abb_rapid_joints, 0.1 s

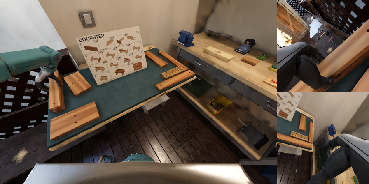R joints 29 115 13 110 112 -80 24, 369 -407 424, 0 0 -100, 100 0 0, 96, tips 15 -12 123, 21 106 124, 4 106 125. L joints 97 44 -116 51 77 -93 129, 524 534 72, 1 0 -100, 49 -87 0, 46, tips 15 -16 124, 21 -76 125, 4 -77 125. Torso joints 335. Base. Head 0 52. Camera 134 0 509, 62 0 -78, 0 -100 0
T_ROB_R: MoveAbsJ [28.8,114.6,13.4,110.3,111.9,-80.2,24.3], vmax, fine, tool0;
T_ROB_R: g_MoveTo 96.0;
T_ROB_R: Set_thumb [15.0,-12.0,123.1];
T_ROB_R: Set_index [21.2,105.6,124.3];
T_ROB_R: Set_middle [4.0,106.3,125.3];
T_ROB_L: MoveAbsJ [96.9,43.6,-116.1,51.5,77.0,-93.0,128.9], vmax, fine, tool0;
T_ROB_L: g_MoveTo 46.0;
T_ROB_L: Set_thumb [14.6,-15.6,124.2];
T_ROB_L: Set_index [20.5,-76.4,125.1];
T_ROB_L: Set_middle [3.7,-76.8,125.1];
Set_torso [335.0];
Set_base [0.0,0.0,0.0];
Set_head [-0.1,51.5];

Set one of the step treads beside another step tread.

T_ROB_R: MoveAbsJ [28.9,114.6,13.3,110.3,111.9,-80.2,24.2], vmax, fine, tool0;
T_ROB_L: MoveAbsJ [96.4,43.3,-115.8,50.5,77.3,-92.9,128.1], vmax, fine, tool0;
T_ROB_L: g_MoveTo 31.3;
T_ROB_L: Set_thumb [17.1,-45.7,117.1];
T_ROB_L: Set_index [20.2,-57.6,121.1];
T_ROB_L: Set_middle [4.1,-65.1,122.1];
Set_base [0.0,-0.1,0.0];
Set_head [0.0,51.4];
